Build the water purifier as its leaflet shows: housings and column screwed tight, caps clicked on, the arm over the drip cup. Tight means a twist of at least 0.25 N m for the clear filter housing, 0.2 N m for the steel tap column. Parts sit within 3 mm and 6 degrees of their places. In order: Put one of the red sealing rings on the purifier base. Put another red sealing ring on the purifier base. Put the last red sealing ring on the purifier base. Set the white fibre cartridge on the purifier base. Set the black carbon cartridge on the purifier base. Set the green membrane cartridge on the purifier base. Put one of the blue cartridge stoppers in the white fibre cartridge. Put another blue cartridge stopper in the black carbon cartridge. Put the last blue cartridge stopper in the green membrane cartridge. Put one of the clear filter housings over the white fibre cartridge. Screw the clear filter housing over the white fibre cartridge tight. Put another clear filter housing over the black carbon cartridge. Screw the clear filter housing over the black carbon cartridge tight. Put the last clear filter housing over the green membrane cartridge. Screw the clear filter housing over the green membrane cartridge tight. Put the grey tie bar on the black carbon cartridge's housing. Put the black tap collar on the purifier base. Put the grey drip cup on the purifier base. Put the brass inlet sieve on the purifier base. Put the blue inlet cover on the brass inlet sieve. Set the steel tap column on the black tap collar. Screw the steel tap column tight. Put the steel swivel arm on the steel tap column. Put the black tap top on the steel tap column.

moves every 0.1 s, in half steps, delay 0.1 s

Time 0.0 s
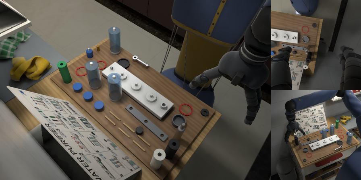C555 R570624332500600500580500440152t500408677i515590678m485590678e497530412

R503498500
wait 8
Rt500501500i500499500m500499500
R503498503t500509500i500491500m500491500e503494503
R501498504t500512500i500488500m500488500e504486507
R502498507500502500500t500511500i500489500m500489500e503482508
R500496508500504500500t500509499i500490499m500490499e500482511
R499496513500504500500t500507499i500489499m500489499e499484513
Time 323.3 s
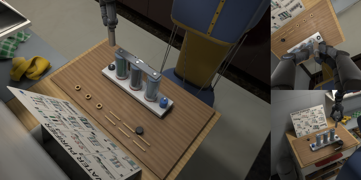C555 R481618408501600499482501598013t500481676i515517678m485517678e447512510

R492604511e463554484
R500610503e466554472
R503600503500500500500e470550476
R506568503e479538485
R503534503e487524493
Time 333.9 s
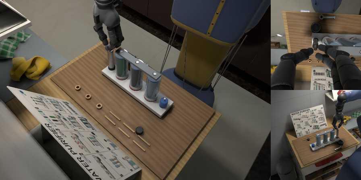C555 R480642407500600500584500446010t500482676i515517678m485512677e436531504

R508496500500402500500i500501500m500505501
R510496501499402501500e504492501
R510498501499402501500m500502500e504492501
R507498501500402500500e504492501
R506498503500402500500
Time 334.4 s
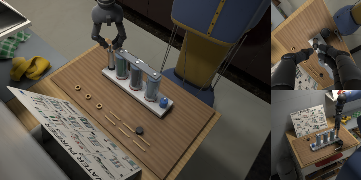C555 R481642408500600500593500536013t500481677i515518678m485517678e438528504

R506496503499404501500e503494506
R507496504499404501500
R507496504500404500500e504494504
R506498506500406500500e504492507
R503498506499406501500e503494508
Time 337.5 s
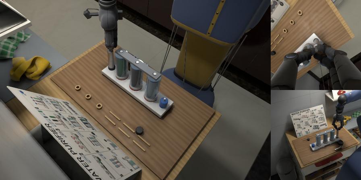C555 R482644409500600500514500599000t500488676i515511678m485502675e439526504

R504498499500596500500e493514499
R503498497500596500500
R503498497500596500500e491514497
R503498497501598499500
R503498497501598499500e492514500
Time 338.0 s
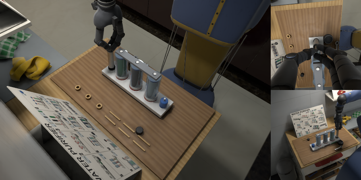C555 R481644408500600500587500550000t500487677i515511678m485502675e437529503

R501498499500598500500
R503496500500598500500e490516504
R503498500500598500500
R503498500500598500500e492514506
R503496500500598500500
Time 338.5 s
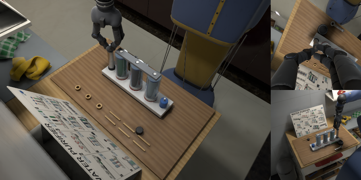C555 R480644408500600500592500460000t500487677i515511678m485502675e435532503

R503498500500596500500e492516506
R501498501499596499500
R501496501500596500500t500509496i500493497e492512509
R503498500500594500500t500502499i500498499m500499500
R504498501500592500500t500499500i500501500m500501500e492514506
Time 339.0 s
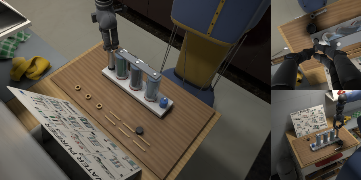C555 R479644409500600500525500403000t500487677i515511678m485502675e434535504

R503494500500544500500t500498500i500502500m500503500
R503490497500470500500t500497500i500504500m500505500
R506488494500420500500t500497500i500505500m500507501e503492503
R507490496500406500500t500497499m500510502e506488503
R507492496500406500500t500497499i500503500m500509503e504490501
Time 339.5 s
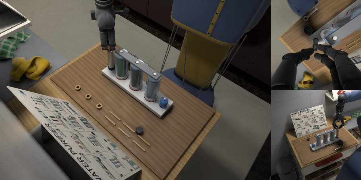C555 R479642408500600500533500406007t500482677i515515678m485507675e435533504

R506494497500406500500t500499499m500507502e504492499
R506494497499404501500m500505502
R507496498499402501500t500501500e503494503
R508498500500402500500
R508498500500402500500e504492501
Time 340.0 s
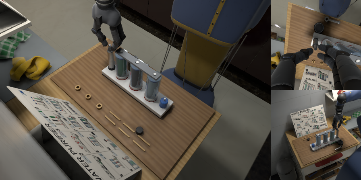C555 R480642407500600500595500468014t500480676i515517678m485517678e436530504

R508498500500402500500
R509496503500402500500e503492503
R509496503499402501500e504492504
R506496503499402501500e503492506
R507498504500402500500
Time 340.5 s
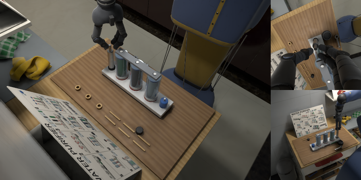C555 R482642408500600500582500557014t500481676i515517678m485517678e438527504

R506498506500404500500e503494506
R504498504500406500500e504492507
R504496504499406501500
R503496506499406501500e500496508
R502498507500408500500
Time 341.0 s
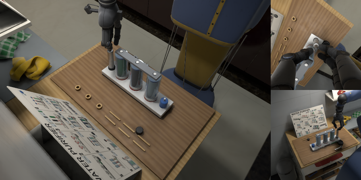C555 R482642409500600500506500600014t500481676i515517678m485517678e439524505

R501498504500408500500e503494508
R501498504500406500500
R501496504499406501500e503494508
R499500504499406501500
R497502503500406500500t500504500i500496500m500496500e501496504
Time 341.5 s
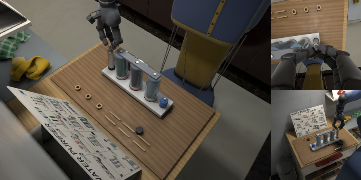C555 R482642410500600500427500568014t500481676i515517678m485517678e441522506

R499506501500406500500m500495500
R497506500500406500500t500505500i500495500m500495500e501498501
R499506501500428500500t500505500i500495500m500495500
R501500501499466501500t500499500i500495500m500495500
Rt500499500i500499500m500495500
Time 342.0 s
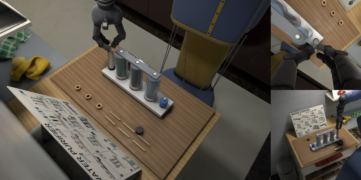C555 R481644410500600500400500498004t500485677i515512678m485511678e442521506

R503496500500500500500t500505498i500497499m500498499
R503498500t500511496i500494497m500496497
Rt500508497i500495497m500499498
R503496500500520500500i500495498m500499499
R506496500500558500500t500507498i500493498m500499500e494508500
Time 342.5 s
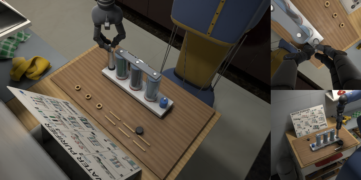C555 R481644410500600500400500499000t500486676i515512678m485506676e441521506

R506496500500586500500t500508497i500492497m500498499
R507496498500594500500t500510496i500491497m500497499e493514499
R507498498500594500500t500511495i500490496m500496499
R507498498500594500500t500512495m500496499e493512499
R506496500500594500500t500512495i500489495m500497499
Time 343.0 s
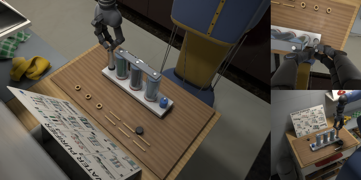C555 R482644410500600499430501571000t500487676i515511678m485503675e440524505

R507496498501594499500
R506498497501596499500e494512494
R506498497501594501500
R506496497501594501500
R504496499500594500500e492514500
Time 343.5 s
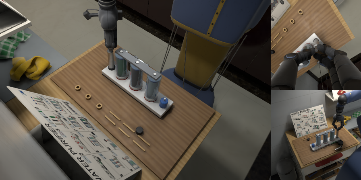C555 R482644409500600500511500599000t500487676i515511678m485502675e438526504

R504498499500594500500
R504498499500596500500e493514499
R503496497501598499500
R503496497501598499500e492514500
R503498497500598500500
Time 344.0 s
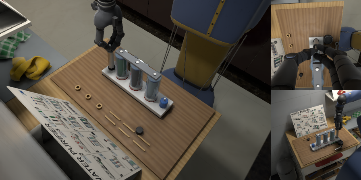C555 R481644408500600500585500552000t500487676i515511678m485502675e437529503

R504496499500598500500e492514503
R501496499500598500500
R501498499500598500500e492514503
R501496499500598500500
R503496500500598500500e492514506
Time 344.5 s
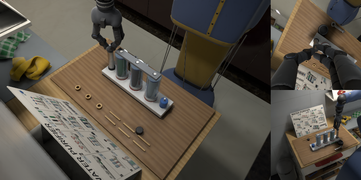C555 R480644408500600500593500463000t500487676i515511678m485502675e435532503

R503498500499596499500
R503496500499594499500e492514509
R501496501500594500500t500510495i500492497
R503498500500594500500t500504499i500497499m500499500e493514504
R503496500500594500500t500499500i500501500m500501500
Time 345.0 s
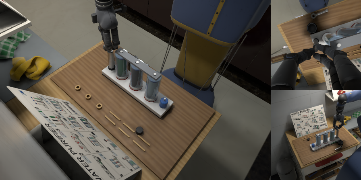C555 R479644409500600500529500404000t500487676i515511678m485502675e434535504

R503494500500560500500t500498500i500502500m500503500
R503492497500486500500t500498499i500504500m500504500e500498506
R504490496500428500500t500497499i500505500m500505500e504490504
R507488496500406500500t500497499i500505500m500510502e504490501
R507490496500404500500t500497500i500503500m500510503e503492500
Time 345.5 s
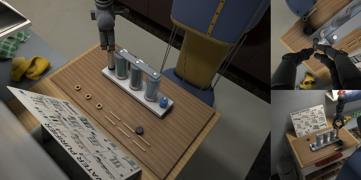C555 R479643408500600500529500404006t500482676i515515678m485506675e435533504

R506494497500406500500t500499500m500509503e503492500
R506496497499404501500m500506502
R507496498499402501500t500501500e503494500
R508496500500402500500
R510496498500402500500e506492500
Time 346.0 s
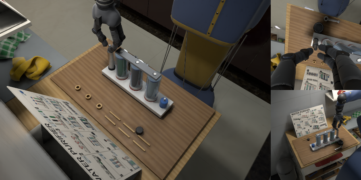C555 R480642408500600500594500465013t500481676i515517678m485516678e436531504

R508498500500402500500m500501500e506490503
R507498501500402500500
R506498503499402501500e501494504
R507498504499404501500
R507496504500404500500e504492504
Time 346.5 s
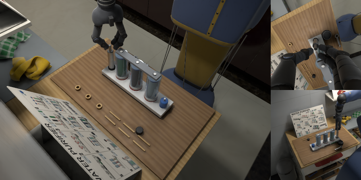C555 R481642408500600500584500554013t500481676i515517678m485517678e438528504

R507496504500404500500e504492504
R504496504499404501500e503494506
R504498504499406501500
R503498506500406500500e503496508
R503496506500406500500
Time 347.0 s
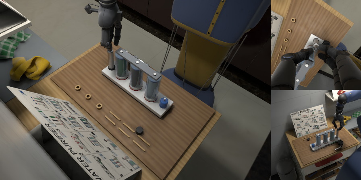C555 R482642409500600500510500599013t500481676i515517678m485517678e439525505

R503496506500406500500e503494508
R500498506500406500500
R499498504499406501500e502494507
R500500503499406501500
R500502503500406500500t500502500i500498500m500498500e501496504
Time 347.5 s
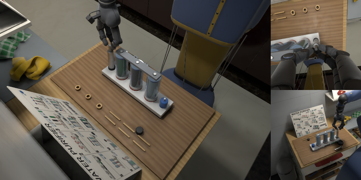C555 R481642410500600500429500570013t500481676i515517678m485517678e441522506

R499504501500408500500t500504500i500495500m500495500
R497504500499408501500t500504500e501498504
R499506501500420500500t500504500i500495500m500495500
R501502501500456500500t500499500i500495500m500495500
Rt500499500i500499500m500495500
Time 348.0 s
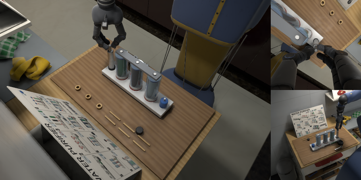C555 R481644410500600500400500499005t500485677i515513678m485512678e441521506

Rt500501500m500498500
Rt500505499i500497499m500498499
R503498500500516500500t500508497i500494498m500497498
R506498500500552500500t500511495i500491496m500494496e496508501
R506498500500580500500i500491496
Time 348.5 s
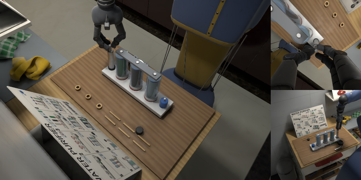C555 R481644410500600500400500507001t500486676i515511678m485507677e441522506

R506496500500592500500t500512495i500490496m500495498e493512499
R507496498500594500500t500514494i500488495m500495498
R507496498500594500500t500517493i500486494m500494498
R507496498500594500500t500518491i500484492m500493497e493512499
R506496500501594499500t500520489i500482491m500493496
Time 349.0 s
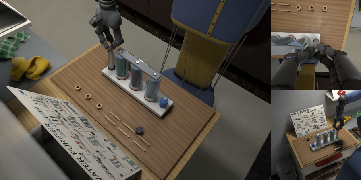C555 R482644410500600499440501580000t500488676i515511678m485501674e439524505

R504496499501594499500t500521489i500481491m500493496e494512497
R506496497500594500500
R507496498500594500500e494512497
R504496499500594500500
R504496499501594499500e494512497
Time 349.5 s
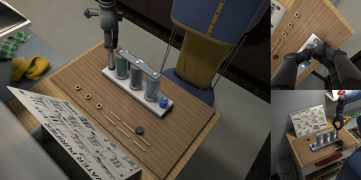C555 R482644409500600499525501597000t500488675i515511678m485499673e438527504

R504496499501596499500
R504496499500598500500
R503496497500598500500e493514499
R503496497500598500500
R503496497500598500500e493514499
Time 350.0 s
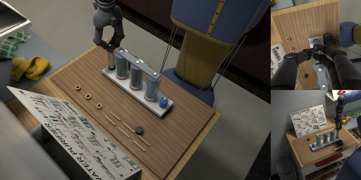C555 R481644408500600500592500540000t500488675i515511678m485499673e437530503

R503496497500598500500
R503496497500598500500e492514503
R501496499500598500500
R501496499500598500500e492514506
R501496499500598500500
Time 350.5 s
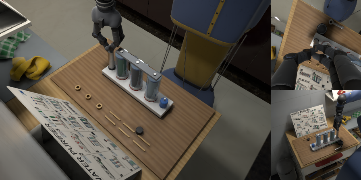C555 R480645408500600500587500450000t500488675i515510678m485499673e435533503

R501496499500596500500e492514506
R501496499500594500500t500519490i500483492m500495497
R501496499500594500500t500509496i500492497m500498499e493512507
R501496499499594501500t500499500i500501500m500501500
R503494500499572501500
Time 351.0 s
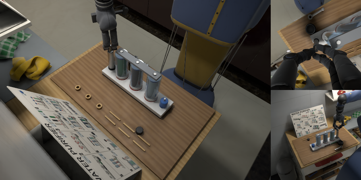C555 R479645409500600501515500401000t500487676i515510678m485499673e433536504

R503490497500500500500t500499500i500503500m500503500e499500507
R504488496500434500500t500499499i500503500m500504500e504490504
R507488496499408501500t500496499i500507500m500509501e504488504
R508490497500406500500t500488499i500512500m500518503e503490503
R507492498500406500500t500486500m500519504e503494503
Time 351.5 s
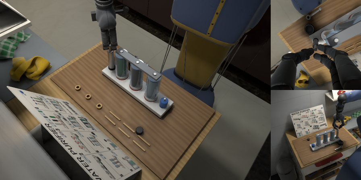C555 R480643408500600500543500410006t500482676i515516678m485506673e435533504

R504496499500406500500t500493501m500515504e503494503
R504498501500404500500t500499501m500509503
R504496501499404501500e503494503
R506496500499406501500m500503501
R506498500500406500500t500501500m500503500e503494500
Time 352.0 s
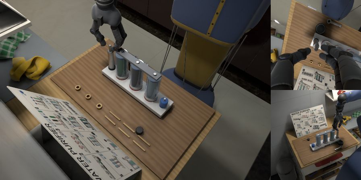C555 R480642408500600500597500477028t500473677i515525678m485523678e436530505

R504498501500406500500m500503500
R504498501499406501500m500504501e503494506
R504500501499406501500m500501500
R504502501500406500500e503496500
R503504500500406500500
